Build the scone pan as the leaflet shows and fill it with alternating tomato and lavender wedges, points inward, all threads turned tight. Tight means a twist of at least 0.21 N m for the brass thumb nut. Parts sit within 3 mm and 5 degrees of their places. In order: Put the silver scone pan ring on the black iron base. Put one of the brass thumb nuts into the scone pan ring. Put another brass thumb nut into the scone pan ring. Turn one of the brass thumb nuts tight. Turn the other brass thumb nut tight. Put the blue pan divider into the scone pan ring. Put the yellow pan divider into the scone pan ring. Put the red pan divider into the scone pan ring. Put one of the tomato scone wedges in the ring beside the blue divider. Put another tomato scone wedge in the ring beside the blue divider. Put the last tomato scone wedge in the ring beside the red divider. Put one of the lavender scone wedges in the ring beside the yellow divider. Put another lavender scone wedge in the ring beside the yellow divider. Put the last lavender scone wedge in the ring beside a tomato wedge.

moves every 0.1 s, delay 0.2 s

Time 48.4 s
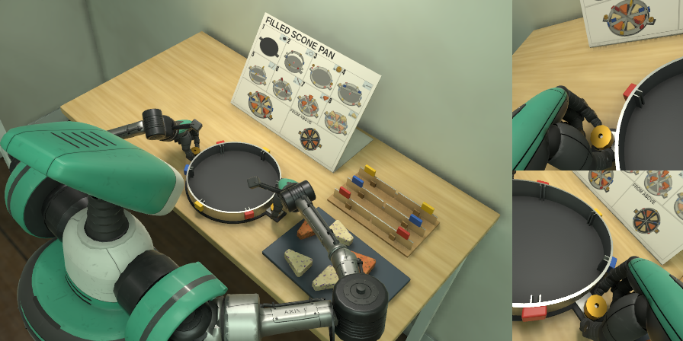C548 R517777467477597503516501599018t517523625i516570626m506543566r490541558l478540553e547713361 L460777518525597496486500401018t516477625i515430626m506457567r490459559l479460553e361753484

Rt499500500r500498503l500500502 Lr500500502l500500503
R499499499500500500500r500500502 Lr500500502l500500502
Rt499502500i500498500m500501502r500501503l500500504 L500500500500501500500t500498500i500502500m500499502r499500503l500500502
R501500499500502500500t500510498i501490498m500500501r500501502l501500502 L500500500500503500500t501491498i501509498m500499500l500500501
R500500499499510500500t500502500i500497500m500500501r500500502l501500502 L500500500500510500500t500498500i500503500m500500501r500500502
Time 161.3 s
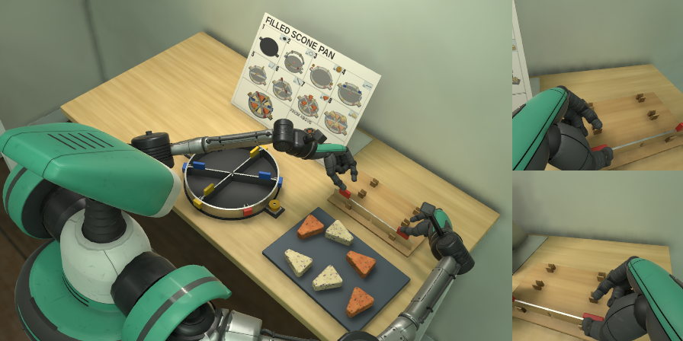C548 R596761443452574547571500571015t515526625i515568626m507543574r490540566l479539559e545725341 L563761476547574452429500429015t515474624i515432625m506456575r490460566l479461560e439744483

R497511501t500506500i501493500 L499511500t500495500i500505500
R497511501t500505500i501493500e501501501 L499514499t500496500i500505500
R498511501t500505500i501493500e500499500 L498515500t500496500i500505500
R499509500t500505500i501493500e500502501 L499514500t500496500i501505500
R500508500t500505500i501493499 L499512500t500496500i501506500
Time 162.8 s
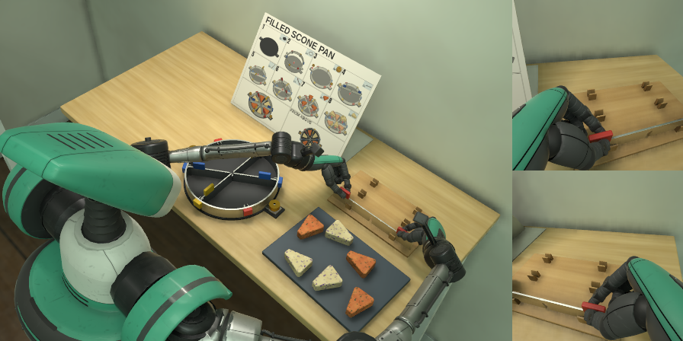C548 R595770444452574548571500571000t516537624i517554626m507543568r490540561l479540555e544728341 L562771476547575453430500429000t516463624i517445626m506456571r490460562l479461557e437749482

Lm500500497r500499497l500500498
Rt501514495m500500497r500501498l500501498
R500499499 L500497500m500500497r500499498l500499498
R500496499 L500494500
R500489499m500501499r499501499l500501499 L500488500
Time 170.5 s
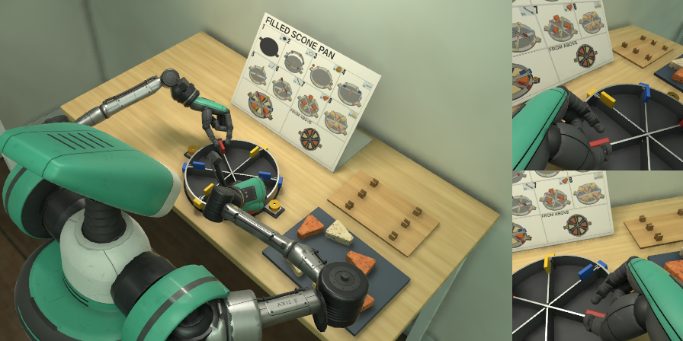C548 R495762473477575562595502532009t515529625i515563625m507544567r490541559l478541553e542724375 L480764517521574436406498467008t516470624i516437625m506456566r490459559l479460554e377744496

Rr500500502l500500502 Lm500500502
R502499499500499500500t500498500i500502500m499500502r500500502 L500499501m500500502r500500502l501500502
R512499496497498501500t500492500i500508500m499500502r500500502 L501496509m500500502r500500502
R524499491492496502500t500487500i500513500m500500502l501500501 L503493518m500500502l500500502
R537500485489494503500t500483500i500516500m500500502r500499501 L505489526
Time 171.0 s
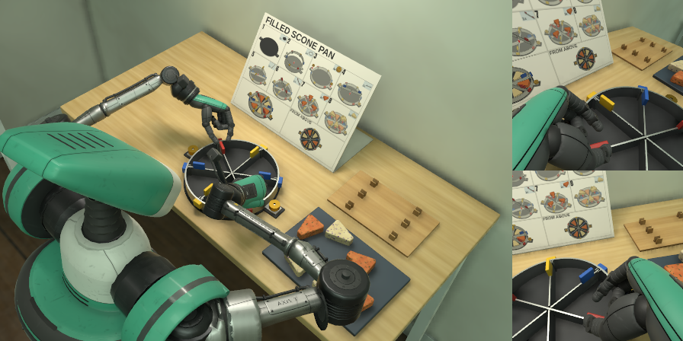C548 R495762473477575562594502533010t515529625i515565625m507544570r490541564l478540558e542724375 L480764517521574436406498467009t515470624i516436625m506457572r490460565l478460557e377744496

R545499481488492504500t500484500i500515500m500500502e509486455 L506487533
R549498477490490504500m500500502l500499501e505486452 L506485535
R549498474491490504500 L505486534l501501501
R548499472493490503500 L504488529
R548499471496490501500 L504491522
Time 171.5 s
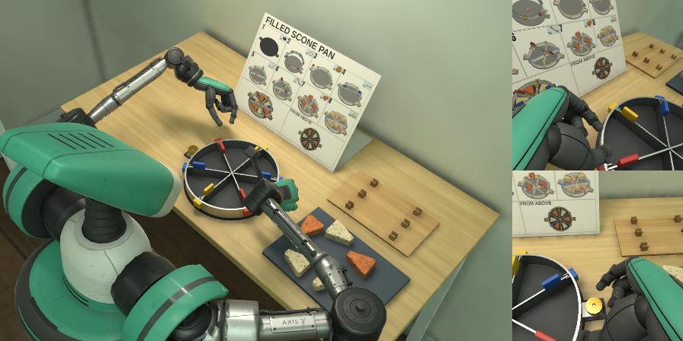C548 R517762463465584542588515544042t515508625i515586625m506544574r490540566l479539559e546718350 L483757534521573435406498467009t515470624i516436625m506457574r490460566l478460559e393740501

R547499470498490499500 L502494512
R546500468498490498500
R544500467499490497500
R544500466500490495500
R543500465501490493500 L500500500
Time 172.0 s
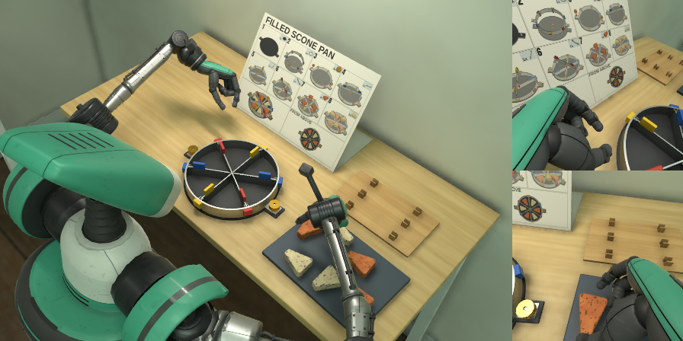C548 R543762446458586529579518558043t515507625i515586625m506544574r490540566l478539559e542718329 L484754541521574436406498467009t515470624i516436625m506457574r490460566l479461560e400736502

R542499465502490492500
R538501466502491490500
R534503469502492490500
R525506477501494492500
R516508486501496495500
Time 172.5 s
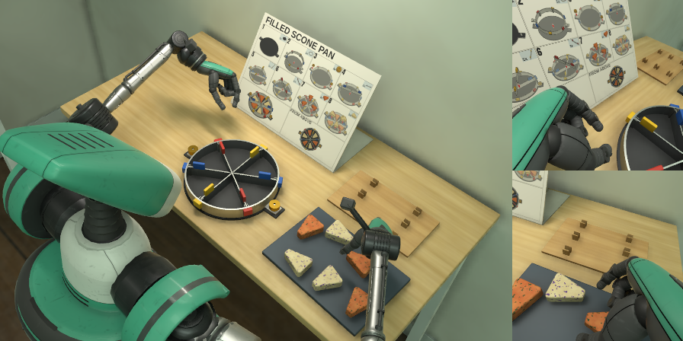C548 R566762427467591525569505572043t515507625i515586625m506544574r490540566l478539559e536718316 L484754541521574436406498467009t515470624i516436625m506457574r490460566l479461560e400736502

R507506493500498497500
hold
hold
hold
hold
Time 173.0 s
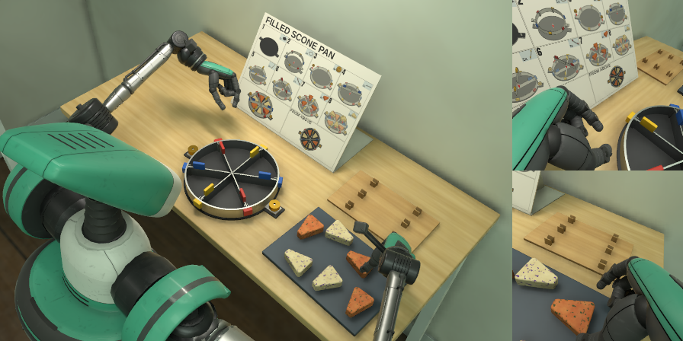C548 R572765422472593525566500575043t515507625i515586625m506544574r490540566l478539559e535718314 L484754541521574436406498467009t515470624i516436625m506457574r490460566l479461560e400736502

R498504502t500501500i500497500
R496509503t500503500i500495500
R494513504
R494515505t500503500i500495500
R494515504t500503500i500495500
R495513503i500495500
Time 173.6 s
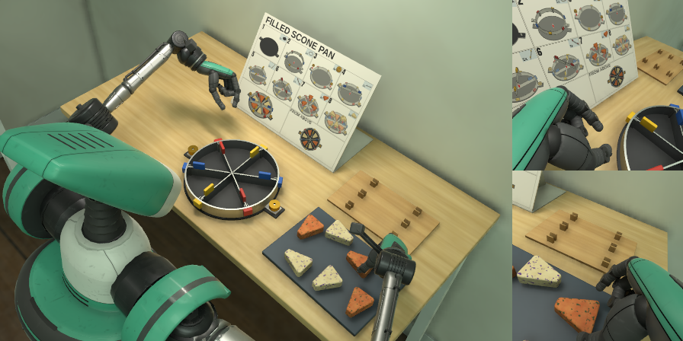C548 R570768423472593524566500575039t515509625i515582625m506544574r490540566l478539559e535719314 L484754541521574436406498467009t515470624i516436625m506457574r490460566l479461560e400736502

R496511502t500503500i500495500
R498508501t500503500i500495500e501498501
R499504501t500504500i499495500
Rt500504500i499495500
Rt500505500i500495500
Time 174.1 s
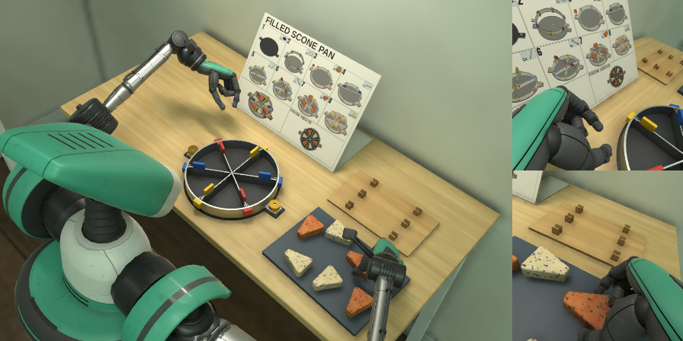C548 R568775425472593524566500575031t515513625i515575625m506544574r490540566l478539559e536720315 L484754541521574436406498467009t515470624i516436625m506457574r490460566l479461560e400736502

Rt500505500i500494500
Rt500503499i500496499
Rt500504499i500495499m500500498r500500498l500500498
R500499499i501496499m500500497r500500497
R500494500m500500497l501500497
R500487500m500500497r500501498l501501498
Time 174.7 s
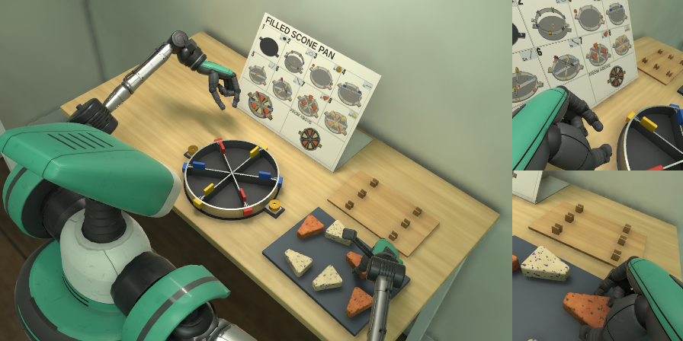C548 R568775425472593524566500575026t515516624i515570625m506544573r490540565l478539558e536719316 L484754541521574436406498467009t515470624i516436625m506457574r490460566l479461560e400736502

R499479501
R496474503
R489474510t501505500i500496499m500500499r500500499l500500499
R480479518
R470487527
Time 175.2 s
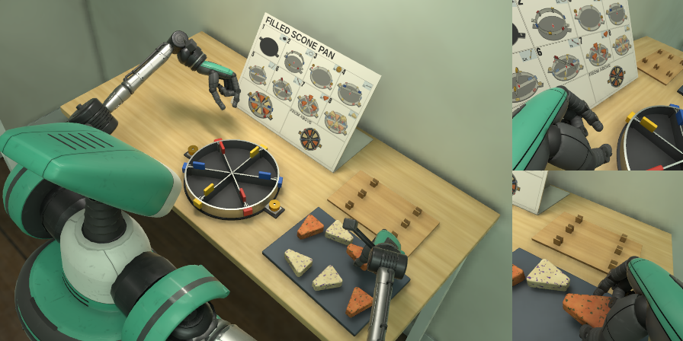C548 R567766426472593525566500575025t515517624i515570625m506544569r490541562l479540556e536718315 L484754541521574436406498467009t515470624i516436625m506457574r490460566l479461560e400736502

R463494532
R459498535e512499526
R459499536e512499530
R459499536e512499534
R458499536e511500538
